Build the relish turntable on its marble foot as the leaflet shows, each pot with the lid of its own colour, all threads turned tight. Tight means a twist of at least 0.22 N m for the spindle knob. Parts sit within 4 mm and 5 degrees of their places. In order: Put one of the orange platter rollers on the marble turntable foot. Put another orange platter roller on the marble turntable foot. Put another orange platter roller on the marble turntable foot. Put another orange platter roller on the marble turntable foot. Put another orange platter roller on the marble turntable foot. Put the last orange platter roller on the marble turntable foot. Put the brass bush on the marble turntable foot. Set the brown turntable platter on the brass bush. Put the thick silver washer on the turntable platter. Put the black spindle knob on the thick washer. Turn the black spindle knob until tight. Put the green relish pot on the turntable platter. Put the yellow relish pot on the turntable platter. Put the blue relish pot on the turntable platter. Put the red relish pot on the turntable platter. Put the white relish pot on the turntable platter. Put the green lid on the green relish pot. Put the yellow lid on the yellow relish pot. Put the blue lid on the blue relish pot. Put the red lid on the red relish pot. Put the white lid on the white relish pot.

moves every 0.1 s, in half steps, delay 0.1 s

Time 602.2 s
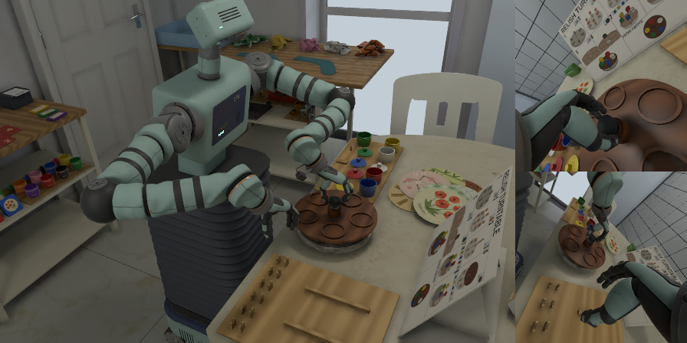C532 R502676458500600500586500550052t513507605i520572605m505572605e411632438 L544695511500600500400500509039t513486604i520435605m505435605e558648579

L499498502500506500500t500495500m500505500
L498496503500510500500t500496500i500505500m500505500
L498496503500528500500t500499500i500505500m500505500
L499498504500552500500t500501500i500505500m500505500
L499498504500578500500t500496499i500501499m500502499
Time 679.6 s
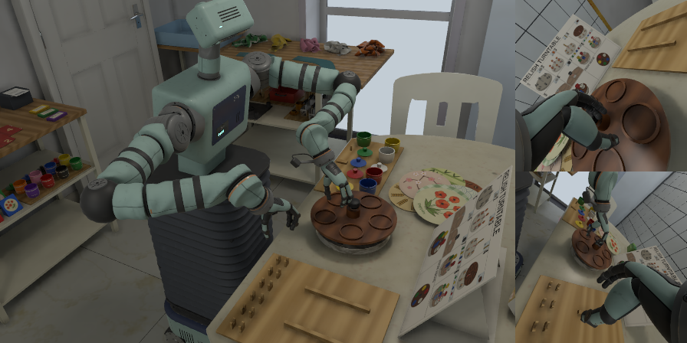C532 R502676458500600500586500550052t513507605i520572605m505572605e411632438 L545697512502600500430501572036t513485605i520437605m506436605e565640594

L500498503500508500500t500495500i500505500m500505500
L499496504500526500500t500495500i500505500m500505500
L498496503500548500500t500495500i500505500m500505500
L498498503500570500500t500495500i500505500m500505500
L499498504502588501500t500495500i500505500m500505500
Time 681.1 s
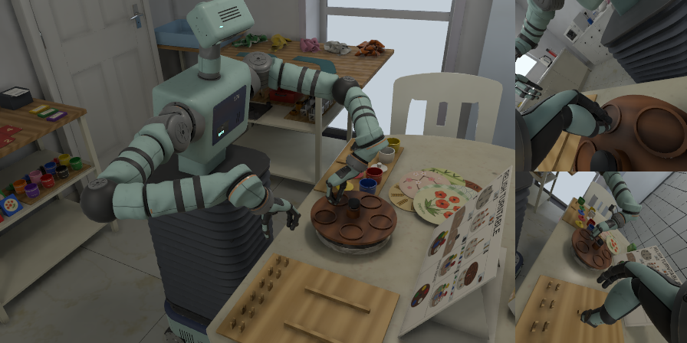C532 R502676458500600500586500550052t513507605i520572605m505572605e411632438 L546697513499600499596502527000t512462604i520458605m505457604e563644591

L499496502501594498500t501494498i499504499m499503499
L499496502501592498500t500499499i501502499m498500500
L499498504500580497500m499500500
L499498504501560496500
L500496503502534497500t501497499
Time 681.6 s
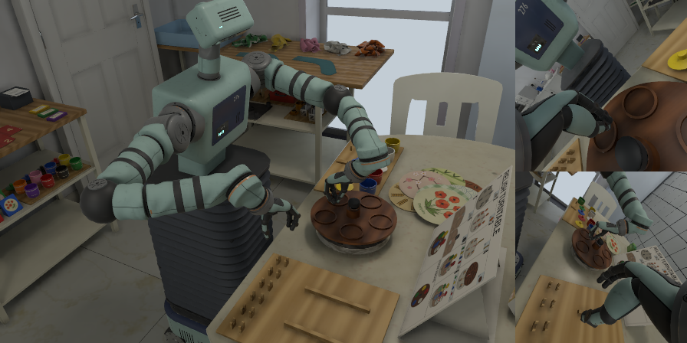C532 R502676457500600500586500550052t513507605i520572605m505572605e411632438 L546697513497600499585502448000t513463604i521458605m505457605e553642570

hold
hold
L499498504m500501500
hold
Lt500503500i501496501m501496500
Lt500515501i501486502m501486501
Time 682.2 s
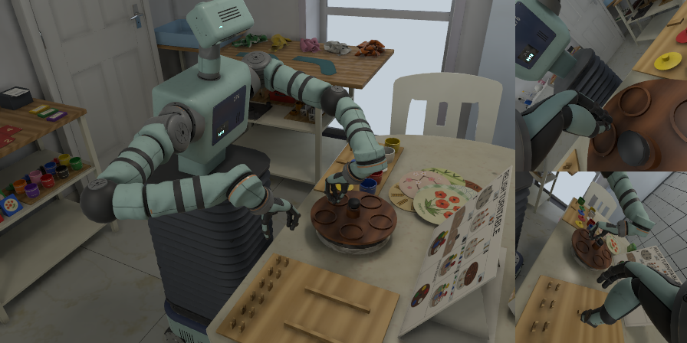C532 R502676458500600500586500550052t513507605i520572605m505572605e411632438 L546697513498600501580502440000t513463604i521457605m505457605e551641566

Lt501519500i500479500m500483500
Lt500520500i499484500m500484500
Li498489499m500490500
hold
hold
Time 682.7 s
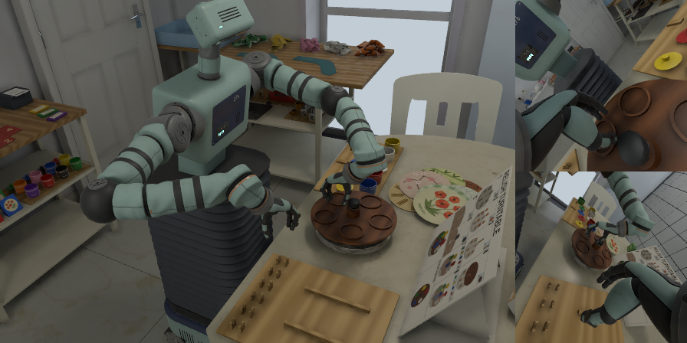C532 R502676458500600500586500550052t513507605i520572605m505572605e411632438 L546697513498600501580502440036t513485604i520436606m505436605e551641566

hold
hold
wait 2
L498496503498476499500
L498496503498448499500
L499498504499428502500
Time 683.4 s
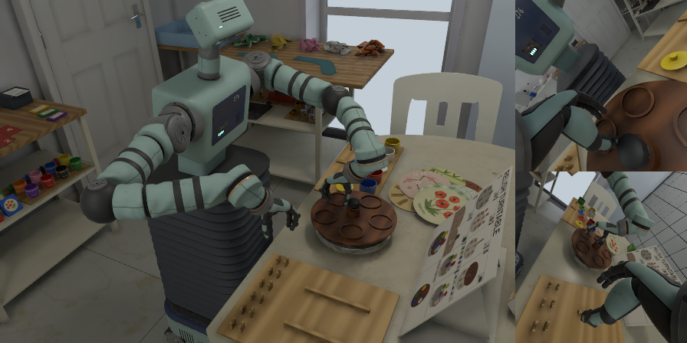C532 R502676457500600500586500550052t513507605i520572605m505572605e411632438 L545697513499600500587501451039t513487604i520435606m506435606e552642568

L499498504499412502500
L499498504500406500500
L499498504500404500500e533508584
L499496502499404502500
L499496502497404500500
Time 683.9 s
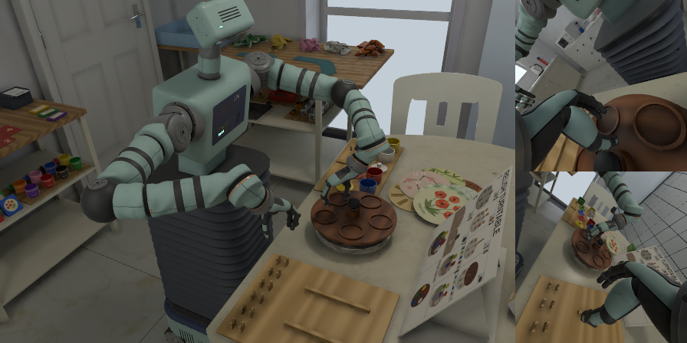C532 R502676458500600500586500550052t513507605i520572605m505572605e410632438 L546697513500600500594500533039t513486604i520435606m506435606e562645587

L499498502497404500500
L500498503497404500500
L500498503498404499500
L498496503500406500500
L498496503499406502500
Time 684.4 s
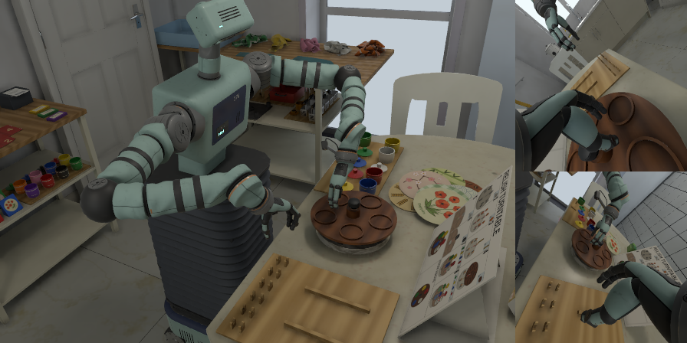C532 R502676458500600500586500550052t513507605i520572605m505572605e410632438 L546697513501600500531500595039t513486604i520435606m506435606e567639604

L499496502497406500500
L499496502498404499500
L500496500498406499500
L500496500498418499500
L502496501500438497500
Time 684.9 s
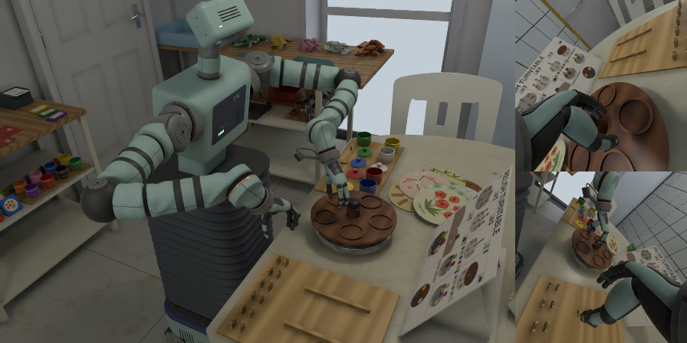C532 R502676458500600500586500550052t513507605i520572605m505572605e411632438 L545697513500600499447501585039t513486604i520435606m506435606e566640600

L500498503500466497500
hold
hold
hold
Lt500495501i500506500m499506500
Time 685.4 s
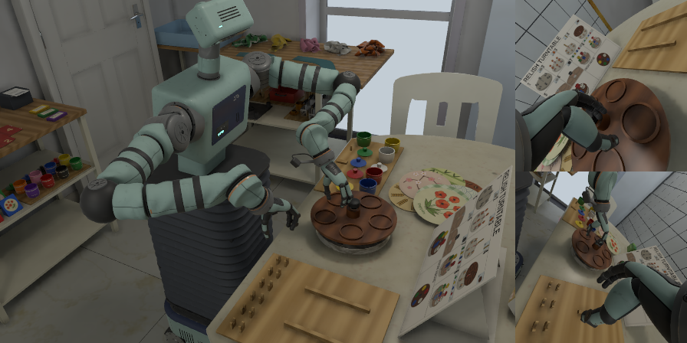C532 R502676458500600500586500550052t513507605i520572605m505572605e411632438 L545697513502600499430502571039t513486604i520435606m506435606e565641594

L500498503502502501500
L500498503502504501500t500495500i500506500m500506500
L500498503500510500500t500494500i500507500m500506500
L499496502500528500500t500494500i500507500m500506500
L498496503500548500500t500495500i500507500m500506500
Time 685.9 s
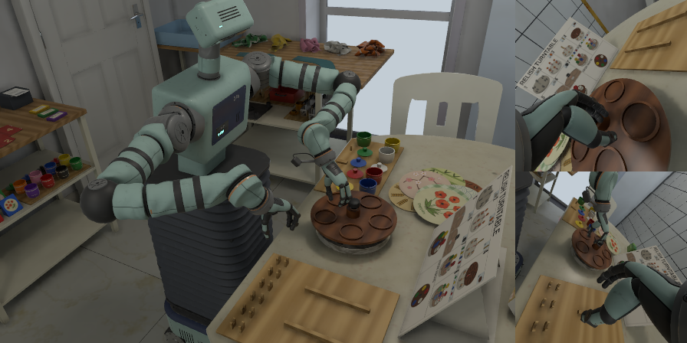C532 R502676458500600500586500550052t513507605i520572605m505572605e411632438 L546697513501600500433501574026t513481605i520442606m506442606e565641595

L499498504500570500500t500495500i500507500m500506500
L499498504499588502500t500494500i500507500m500506500
L500498503499594502500t500494499i500507499m500506499
L500496503499594502500t500494499i500507499m500506499
L502494501499594502500t500495500m500506500
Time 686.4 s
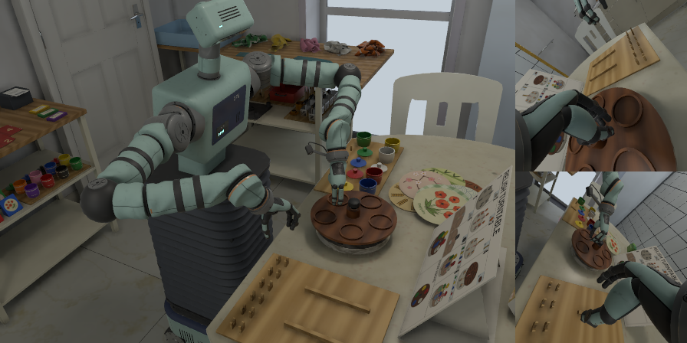C532 R502676458500600500586500550052t513507605i520572605m505572605e411632438 L545697513501600500505500600005t513471605i520454606m506453605e567638605

L501494498499594502500i500503500
L498496499499594502500t499496500m500503500
L499496502500596500500t499495500
L499496502500596500500t500492497i499504498m499504498
L496498502500594500500t502482492i497509496m499509495
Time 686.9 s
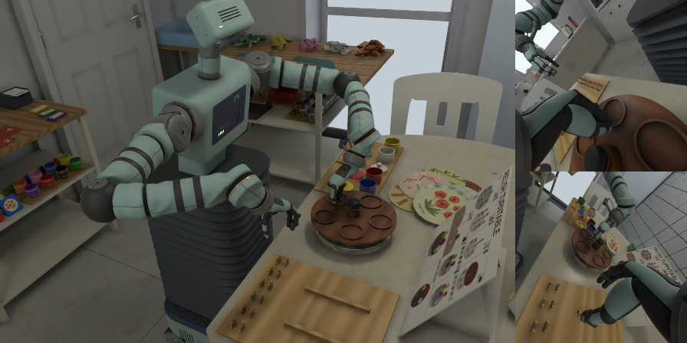C532 R502676458500600500586500550052t513507605i520572605m505572605e411632438 L546697513500600499581501559000t513466605i520458606m506458605e566642598

L496496502500594500500t502481491i497509496m499509495
L498496503500594500500t501489496i498505498m499505497
L498496503501594498500t500499500i499502500m498501500
L499496502501592498500i500501500m499500500
L499496502501580498500t500498499m499500500
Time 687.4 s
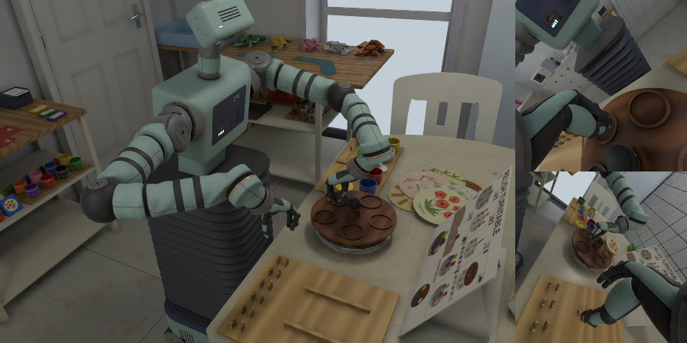C532 R502676458500600500586500550052t513507605i520572605m505572605e410632438 L546697513498600499598502482000t513464604i520458605m505459605e557643576

L498498503501560496500
L499498504501534496500
hold
Lt501498499
L500496503500500500500i499502499
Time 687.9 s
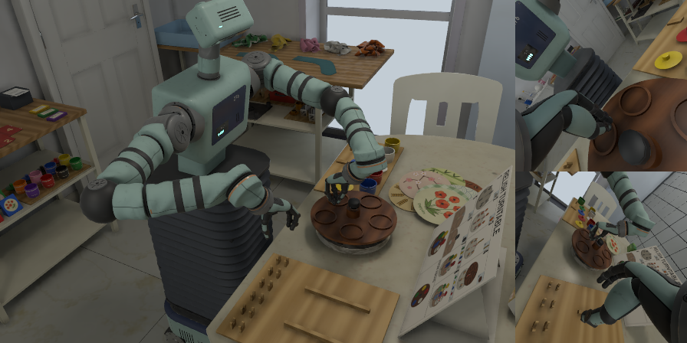C532 R502676458500600500586500550052t513507605i520572605m505572605e411632438 L546697512498600500580501440000t513464604i520458606m504459605e551641566

Lm501501499
hold
hold
Lt500503500i501496501m500495501
Lt500514501i501485502m500489501
Lt500521501i500479500m500481501
